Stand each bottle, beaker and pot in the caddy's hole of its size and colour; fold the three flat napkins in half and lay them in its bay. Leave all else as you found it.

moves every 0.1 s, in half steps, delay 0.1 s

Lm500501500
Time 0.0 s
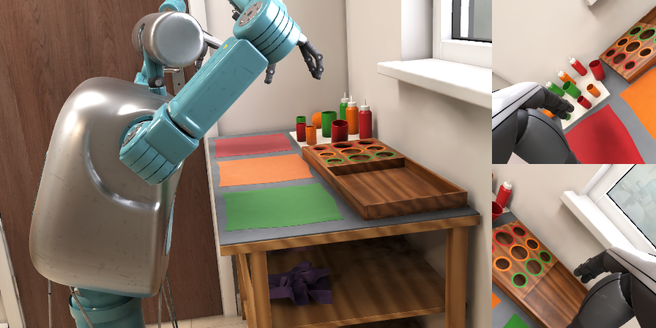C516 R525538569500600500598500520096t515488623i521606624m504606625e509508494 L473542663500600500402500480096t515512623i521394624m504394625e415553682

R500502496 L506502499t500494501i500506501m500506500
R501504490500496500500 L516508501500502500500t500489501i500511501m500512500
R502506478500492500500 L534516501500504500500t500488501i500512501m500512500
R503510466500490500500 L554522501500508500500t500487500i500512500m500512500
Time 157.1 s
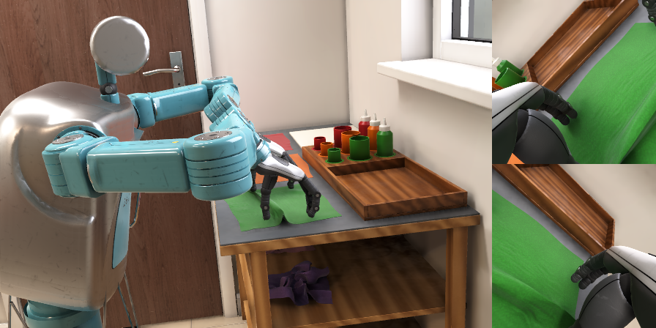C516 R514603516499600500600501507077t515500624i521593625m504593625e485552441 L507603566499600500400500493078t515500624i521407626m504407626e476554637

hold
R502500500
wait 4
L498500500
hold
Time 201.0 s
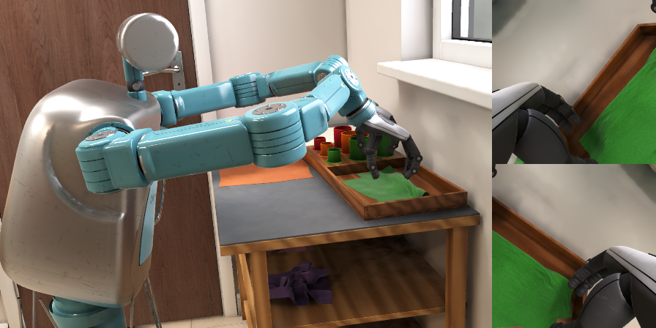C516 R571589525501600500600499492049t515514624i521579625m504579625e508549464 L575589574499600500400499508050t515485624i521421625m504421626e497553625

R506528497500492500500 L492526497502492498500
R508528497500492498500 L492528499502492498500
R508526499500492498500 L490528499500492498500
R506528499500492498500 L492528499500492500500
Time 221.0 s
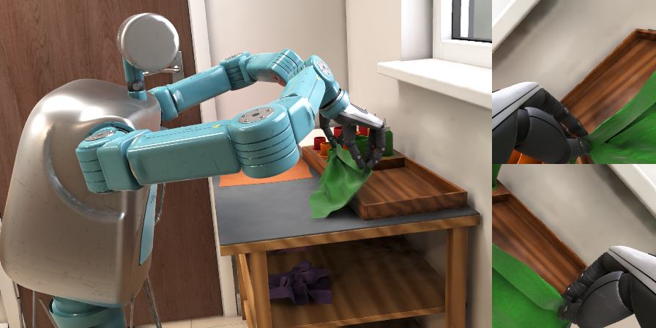C516 R559581521506600501599494514000t516538624i521550626m506550625e503547450 L552581568506600502401506486000t515462624i521448626m502450624e493540630

R541516506501500492500 L541514508501500492500
R524508504501500494500 L524508504
R510502501 L510504499500500496500
hold
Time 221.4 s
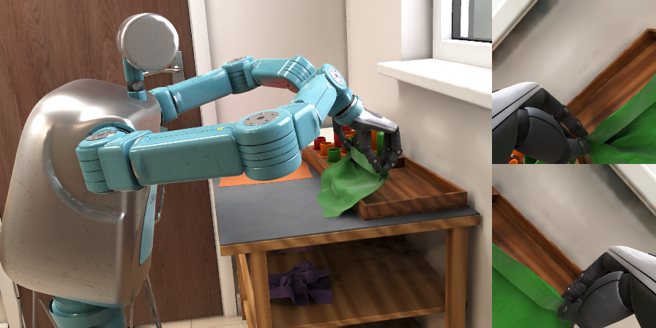C516 R565584522510599501598490514000t516538624i521550625m506550625e504549452 L558584569510600502402510486000t515461624i521448626m502450624e494542629

L500500502
hold
hold
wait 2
R506502501500500498500 L504502500
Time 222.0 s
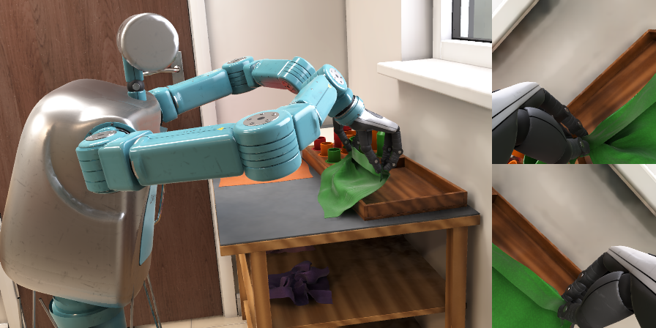C516 R565584522510599501598490514000t516538624i521550625m506550625e504549452 L559584570510599502402510486000t515461624i521448626m502450624e493542630

R512502503502498496500 L508502499500498498500
R522504504502496496500 L514506501501496494500
R532506503501496494500 L518508502501496492500
R539508505501496492500 L524510502501496492500
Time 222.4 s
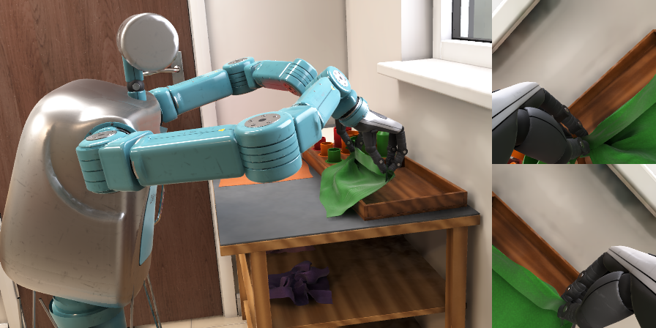C516 R570584522513599502598487516000t516538624i521550625m506550625e505550453 L561585570514599503402514484000t515461624i521447626m502450624e494543629

R541508504501494490500 L526510502501494492500
R539508507501494490500 L524510502501494492500
R539508507503494490500 L524510504501494490500
R541508506503496490500 L526512504501496490500
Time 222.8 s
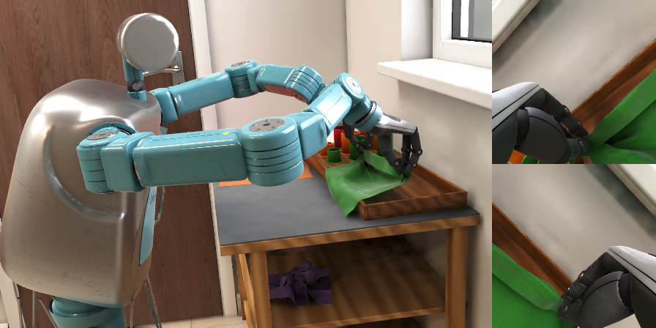C516 R580586524521598505596479520000t516538624i521550625m506550625e506553456 L568587571520598505404521479000t515461624i521447626m502450624e495545627

R541508504503496488500e505506512 L528512502501496490500
R539510507503496488500 L528512502503496488500
R539510505503496488500 L526510502503496488500
R539512505503496488500 L526512504503496488500
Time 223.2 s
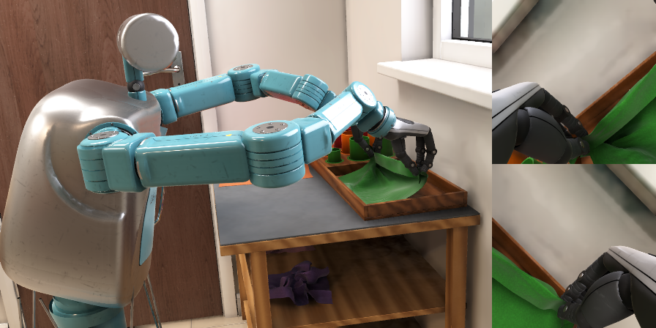C516 R589588525528596507593471523000t516538624i521550625m506550625e507555458 L574589571528596507407529477000t515461624i521447626m502450624e497547624

R535508507503496488500 L524512504503496490500e505504488
R527506506501496492500 L518508502501496492500
R516504503501498494500 L510504499501498494500
R508502501 L504504500
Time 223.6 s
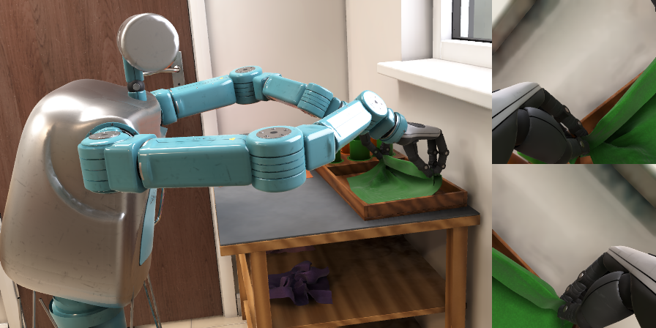C516 R594589526533594509591466524000t516538624i521550625m506550625e507557461 L577591572533594509409534476000t515461624i521447626m502451624e498548622

hold
hold
hold
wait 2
R496500498500500502500 L498500500498500502500
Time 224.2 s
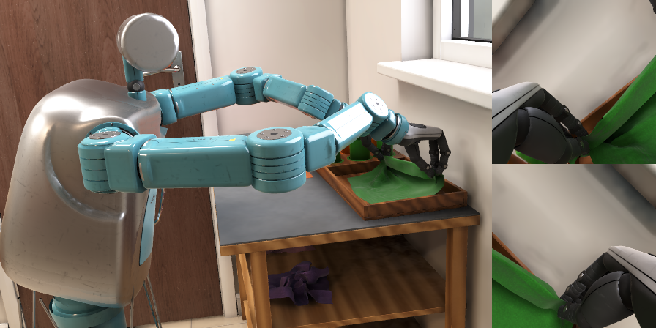C516 R594590526534594509591465524000t516538624i521550625m506550625e507557461 L578591572533594509409534476000t515461624i521447626m502451624e498549622

R490500497498502504500 L496500500498502504500
R480500496497504508500 L492500499499504508500
R471500495497504512500 L486500497497504510500
R469500493497504514500 L484502495497506512500
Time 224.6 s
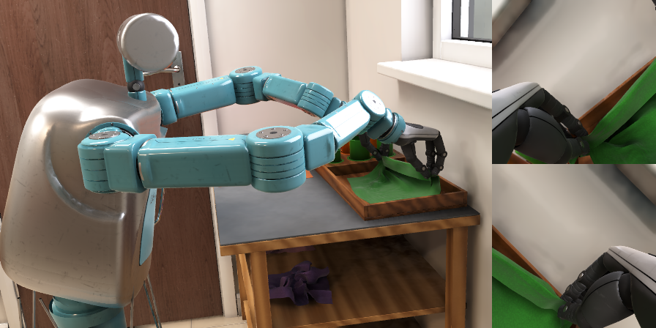C516 R589590525527596507593472522000t516538624i521550625m506550625e507556459 L575591571527596506407528478000t515461624i521447626m502451624e497548623

R467502491497506516500 L484504495497506514500
R467504493497506514500 L482504498497506514500
R467506493497506514500 L482504498497504514500
R467508493497506514500e497488492 L482506498497504512500
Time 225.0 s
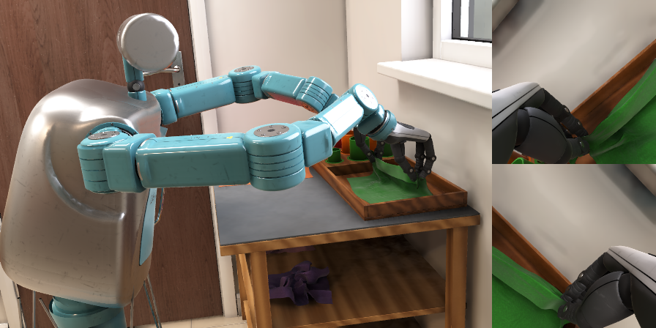C516 R582591523518598504596481519000t516538624i521550625m506550625e507555458 L571592570519598504404519481000t515461624i521447626m502451624e497548625

R467510493497504512500 L480508496497504512500
R467510493497504510500 L480510496497504510500
R467512495499504510500 L480510496499506510500
R467514495499504510500 L480510498499504510500
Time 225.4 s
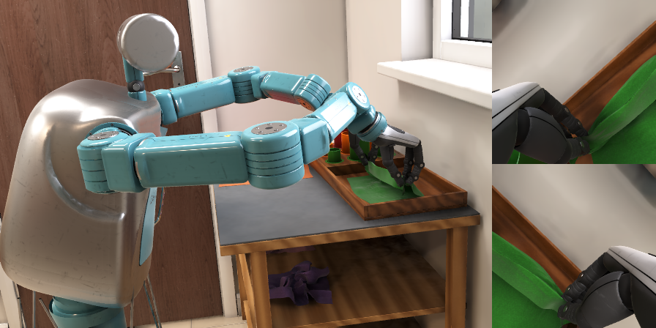C516 R574593522510599502598490516000t516538624i521550625m507550625e506554455 L566594569510599502402510484000t515461624i521447626m502451624e496548626

R467514495499504510500 L480512498499504510500
R469516495497504510500 L480514496499504510500
R471518495497504510500 L480516496499502508500e497498506
R476522496499502508500 L480518498499502508500
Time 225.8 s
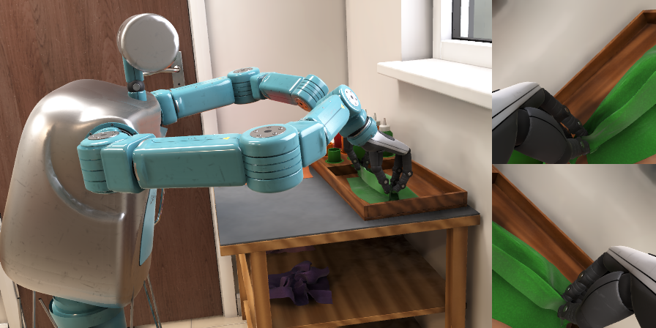C516 R568596521504600500599496514000t516538624i521550625m507550625e505555454 L562597569504600501401504486000t515461624i521447626m502451624e496549627

R478522496499502508500 L482518498499502508500
R484518497 L488514497499502506500
R492512499500500504500 L494510499498500504500
R496506498
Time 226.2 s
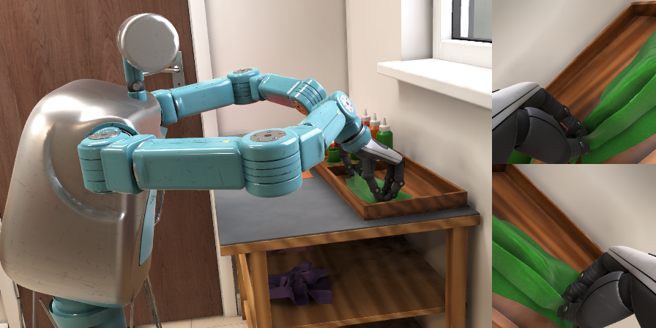C516 R565600520500600500599500513000t516538624i521550625m507550625e505556452 L559600568500600500401500487000t515461624i521447626m502451624e496550628

R498502498500500502500 L498502500
R500500500
L500500500
hold
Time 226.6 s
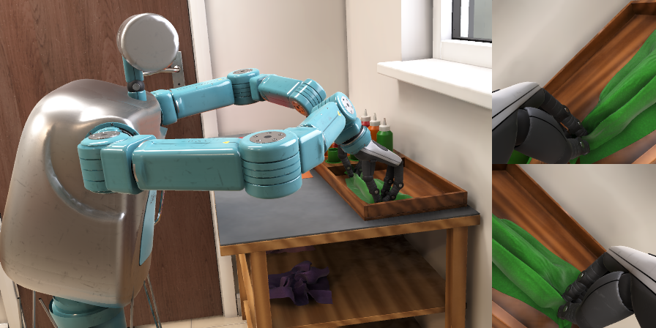C516 R564600520499600500599501513000t516538624i521550625m507550625e505557452 L559600568500600499401500487000t515461624i521447626m502451624e496550628

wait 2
R500502500 L500502500
R500504500 L500504500
R500504500 L500504500
R500504500 L500504500
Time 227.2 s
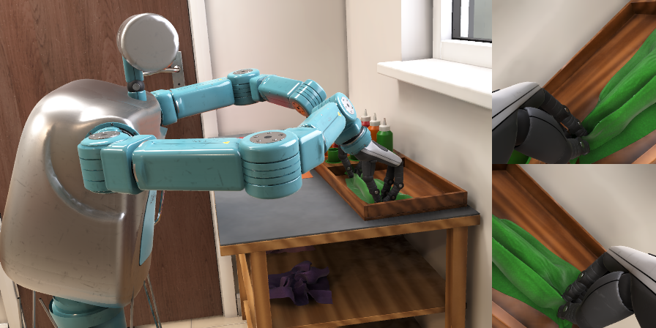C516 R564601520499600500599501513000t516538624i521550625m507550625e505557452 L559601568500600499401500487000t515461624i521447626m502451624e496550628

R500504500 L500504500
R500504500 L500504500
R500502500 L500504500
R500504500
hold
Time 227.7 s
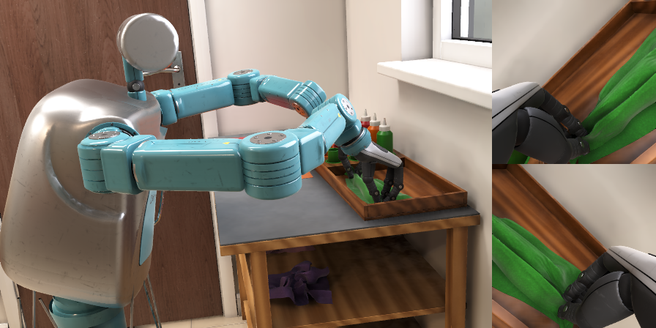C516 R564601520499600500599501513000t516538624i521550625m507550625e505557452 L559601568500600499401500487000t515461624i521447626m502451624e496550628

hold
R500502500
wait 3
R502502500t503530486i498480490m498491495 L502504500t504469485i498521489m502508495
R504502500t501518493i499490495m498497497 L504504502t502481493i499511495m502502498
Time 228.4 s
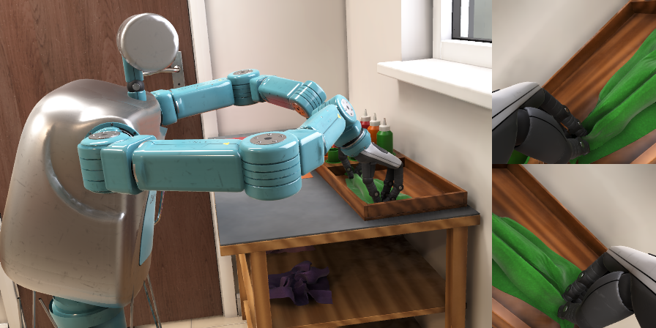C516 R564602520499600500599501513000t516538624i521550625m506550625e505557452 L559601568500600499401500487000t515461624i521447626m502451624e496551628

R506502501t500503499i500505500m499506500 L506504501t500497499i500499499m502495500
R506500501t500496501i500509500m500510501 L506504501t500505500i500493500m501491501
R506500501t500497501m500507501 L506502501t500504500i500495499m501493500
R508500501t500492501i500509500m500508501 L506500499t500509500i500491499m501491500
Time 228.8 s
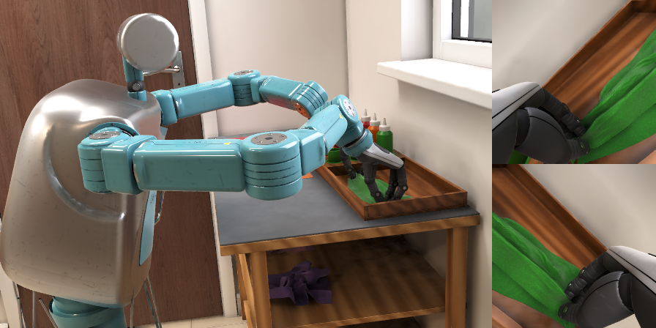C516 R566602520499600500599501513006t515536624i521558625m504558625e505557453 L560602569500600499401499487006t515464624i521443625m504443625e496551628

R508500501t500495500i500504500m500504500 L506500499t500505500i500493500m501495500
R506500501t500494500i500505500m500505500 L506500499t500506500i499490500m500495500
R506500501t500497500i500502500 L506500501t500505500i499491500m500496500
R506500501t500495500i500505500m500505500 L506500501t500505500i499491500m500495500
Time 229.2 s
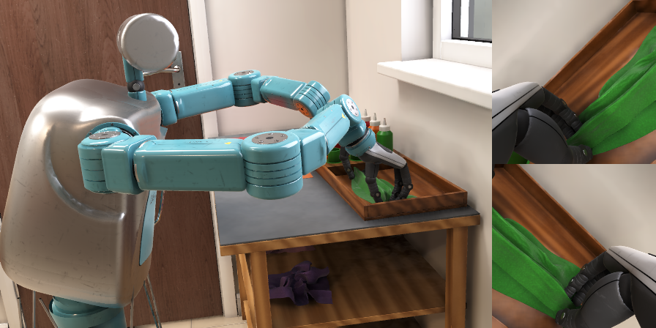C516 R567602521499600500599501513018t515530625i521564625m504564625e505557454 L562602569500600499401499487021t515470624i521433624m504436625e496551627

R506500499 L508500501t500505500i500492500m500495500
R506500499t500494500i500506500m500505500 Lt500504500m500496500
R506500501t500497500i500503500 L506500501t500506500i501494500m500495500
R506500501t500495500i500505500m500505500 L506500501i501500501
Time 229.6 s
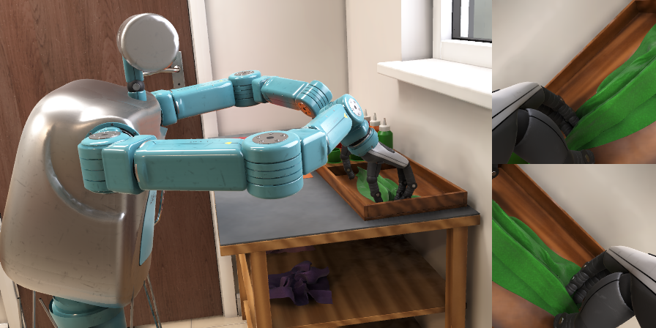C516 R568602521499600500599501513029t515525625i521569625m504569625e506557455 L563602569500600500401500487033t515476624i521425624m504430625e496551626

R506500501 L506502501t500506501i500500501m500495501
R506502499t500494500i500505500m500505500 L506504499m500496500
R506502499t500496500 L506504501t500505500i500497500m500495500
R506500501t500495500i500505500m500505500 L506504501i500496500
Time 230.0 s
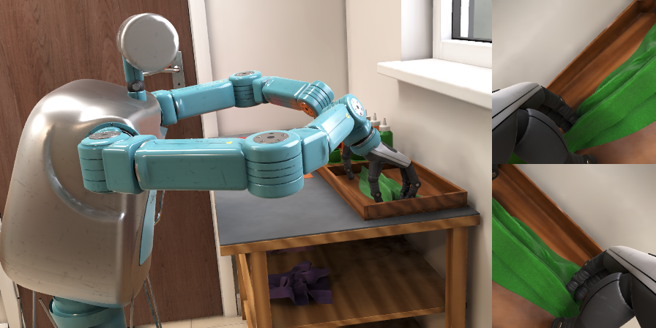C516 R570602521499600500599501513039t515520625i521574625m504574625e506558455 L564602569500600499401500487042t515482625i521425625m504425625e497551626

R506500501m500504500 L506506501t500504500i500495500m500496500
Rt500496500i500504500m500506500 Li500496500m500496500
R502502500m500503500 L504504500i500496500
Lm500497501
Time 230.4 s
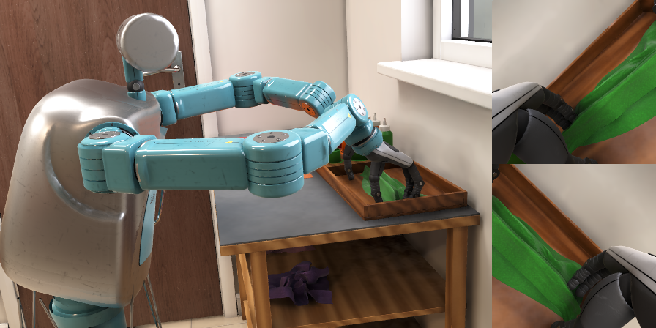C516 R570602521499600500599501513048t515516625i521578625m504579625e506558456 L565602569500600499401500487050t515486625i521421625m504421625e497552625

R502500500
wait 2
Lm499499500
Li501499500
hold
Li501500501
R500496500 L498500500
R500488500 L498492500
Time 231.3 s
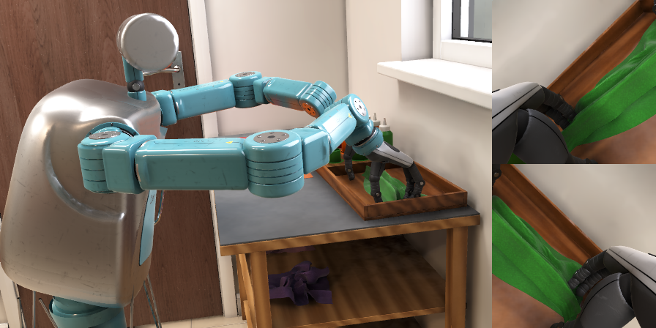C516 R571602521499600500599501513049t515515625i521579625m504579625e506558456 L565602569500600500401500487051t515486625i522420626m504420625e497552625

R500476500 L500478500i500501500m501500501
R498464500 L498466500m501501500
R494458501 L494458499
R492460499 L492458499
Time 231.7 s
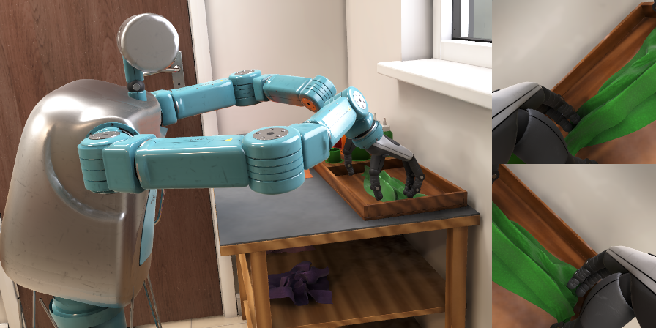C516 R570596521499600500599501513049t515515625i521579625m504579625e506555456 L565597569500600499401500487051t515486625i522420626m504420626e496549625

R490462499 L490460499
R488464499 L490462497
R490472499 L492472499
R496482498 L496484500
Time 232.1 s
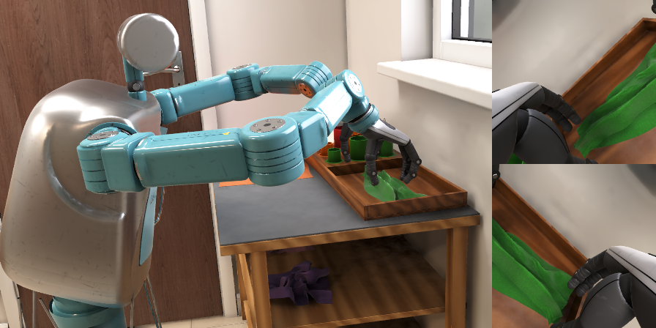C516 R568587521499600500599501513049t515515625i521579625m504579625e506551456 L563588569500600499401500487051t515486625i522420626m504420625e496545626

R498492500 L498492500
hold
R500500500
L500502500
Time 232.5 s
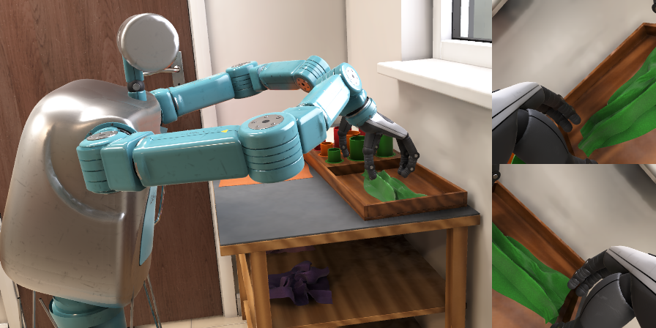C516 R568586521499600500599501513049t515515625i521579625m504579625e506551456 L562587569500600499401500487051t515486625i522420626m504420625e496545626

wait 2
R502504500500502500500t501504500i500497500m500497500 L502502502t500497500i499503500m500503500
R502508500t501509500i500492500m500492500 L504506504t500492500i499509500m500508500
R504514500500506498500t500512500i500488500m500488500 L509510507t500488500i500513500m500512500
R508518499500508498500t500504500i500498500m500499500 L513514511t500499500i500502500m500501500e500498500
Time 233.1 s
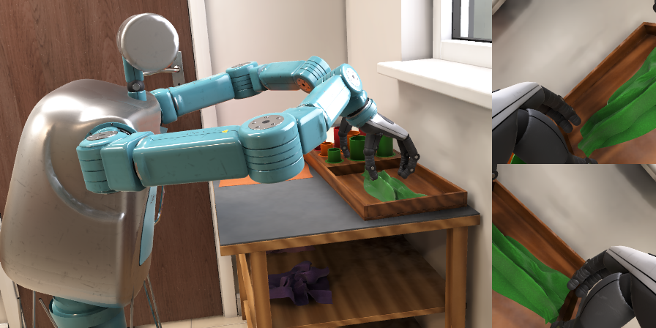C516 R568588520499600500599501511034t515522625i521572625m504572625e506552456 L563588569500600499401499487036t515479625i521428626m504428625e496546626

R510522499500510500500t501514497i500491498m500496499 L513516513t501490498i500507498m500503499e500502502
R510524499500510500500t500502500i500497500m500496500 L513516513502500498500t500498500i500503500m500503500
R508524499500510498500t501509498i500493499m500495499e503504508 L513518513t500496500i500504500
R508524499500508498500t499497501i500501501m500499500 L513518511500498500500t500501500i500499500m500501500
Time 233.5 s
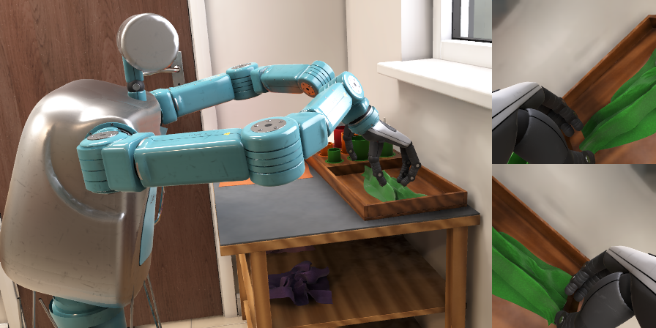C516 R570593520500600500600500503021t516530624i521566625m504567625e506553457 L566592572500600500401500487027t515474624i521433626m504431625e496547626

R504522500500506500500t500502500i500498500m500499500 L509520507t501487497i500508498m500504499
R504526500t499496501i500502501 L504524504t500499500i500501500m500502500
R502526500500502500500i500501500 L502522502t500495499i500504499m500502499
R500524500 L500520500t499505502i500496501m500500501
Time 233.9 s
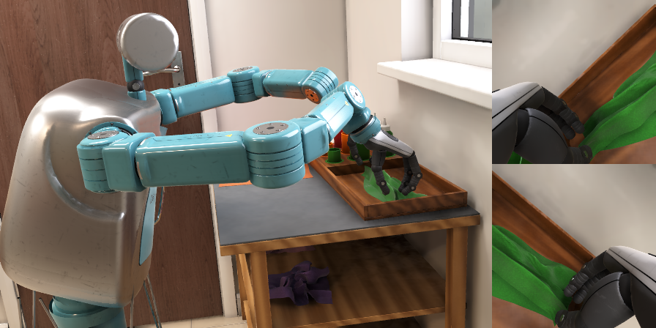C516 R571597520500600500600500501021t515529624i521566625m504566625e507555458 L567596573500600500401500486019t515469623i521437625m504434625e496549626

R500518500 L500516500t500503501
R500510500 L500510500
R500504500 L500504500i500499500
hold
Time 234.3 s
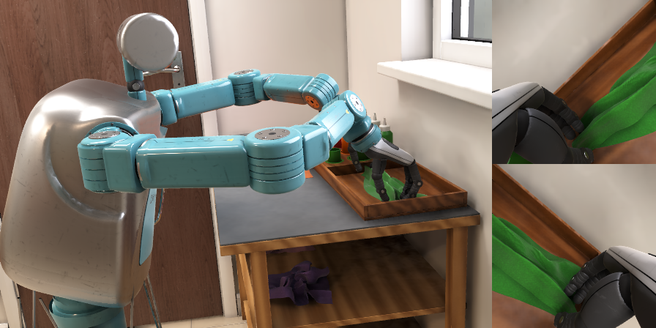C516 R571601520500600500600500500023t515528624i521566625m504566625e507557458 L567599573500600500401500486023t515472625i521434625m504434626e496550627

hold
Rt500503500i500498500m500498500 Lt500497500i500503500m500504500
Rt500505500i500496500m500496500 Lt500494500i500505500m500506500
Ri500496500m500496500 Lm500506500
Rt500504500i500496500m500496500 Lt500495500i500505500m500506499
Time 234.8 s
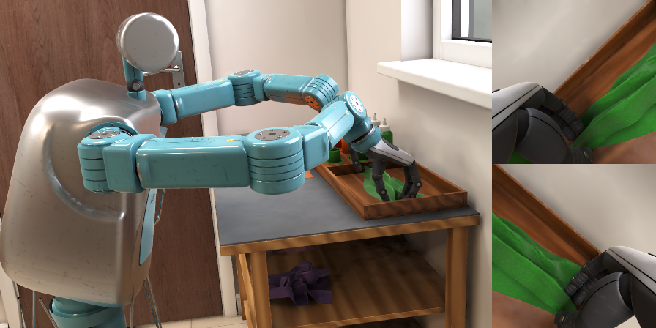C516 R571601520500600500600500500018t515531624i521564625m504564625e507557458 L567599573500600500401500486016t515469625i521437625m504438626e496551627

Rt500504500i500496500m500496500 Lt500495500i500505500m500506499
Rt500504500i500496500m500496500 Lt500495500i500505500m500506500
Rt500504500i500495500m500496500 Lt500495500i500505500m500505500
Rt500504500i500495500m500496500 Lt500495500i500505500m500505500
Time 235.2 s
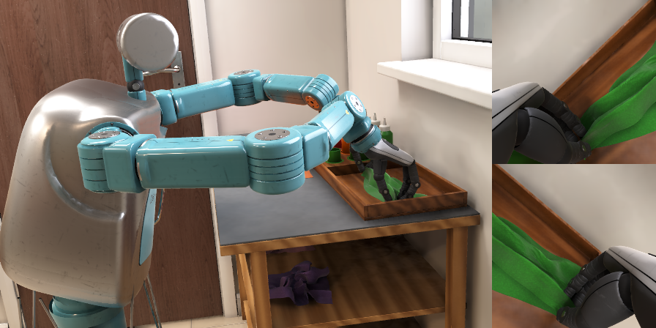C516 R571601520500600500600500500008t515535624i521559625m504559625e507557458 L567599573500600500401500486004t515463625i521443625m504445625e496551627

Rt500504500i500495500m500496500 Lt500495500i500506500m500505500
Rt500504500i500495500m500495500 Lt500494500i500506500m500505500
Rt500504500i500495500m500495500 Lt500493499i500507498m500506499
Rt500505500i500494499m500495500 Lt500493499i500507498m500505499
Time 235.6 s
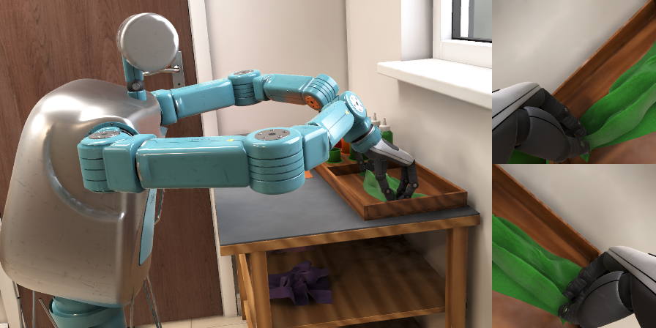C516 R571601520500600500600500500000t515539625i521554626m504554625e507557458 L567599573500600500401500486000t515461626i522447627m504449626e496550627

Rt500507500i500493499m500495500 Lt501483494i498511496m500506497
Rt500504499m500494500 Lt503470487i497518492m501510494
Rt501516494i498489496m501495497 Lt505460480i496525487m501513491
Rt503530487i497481491m501490494 Lm501513492
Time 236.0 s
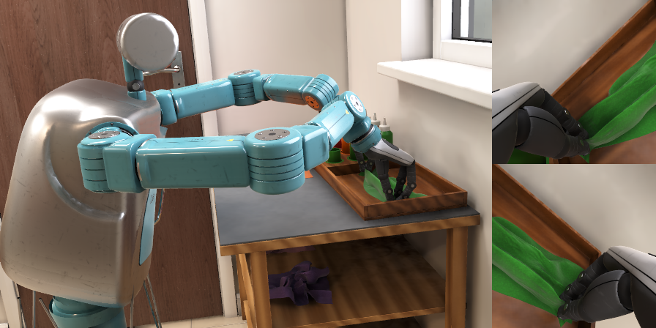C516 R571601520500600500600500500000t515537626i522550626m504550626e507557458 L567599573500600500401500486000t514460626i522450626m505451626e496551627

Rt505541480i496476487m501488492 Lt505462481i496524488
hold
Rt505539481
Ri496475487
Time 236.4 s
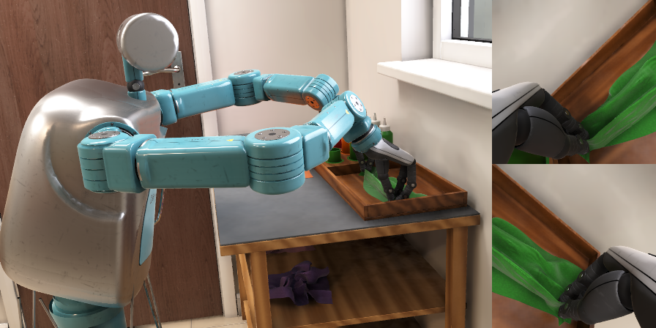C516 R571600520501600500600499500000t515540625i522551626m506550626e507557458 L567599573500600500401500486000t514460626i522450625m503452626e496550626

R500500500500500500500
hold
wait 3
R500492500 L500492500
R500480500500498500500 L498482500
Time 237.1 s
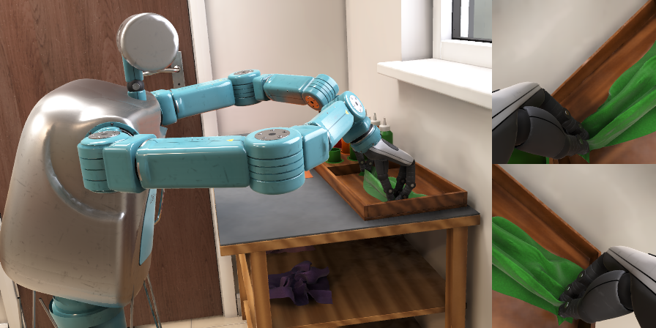C516 R571600520500600500600500500000t515541625i522551626m506550626e507557458 L567598573500600500401500486000t514460626i522450626m503452626e496550627

R500462500500494500500 L496466500
R500448498500492500500 L492452499
R496440496500492500500e498466496 L490444499
R494436497500494500500 L488440497
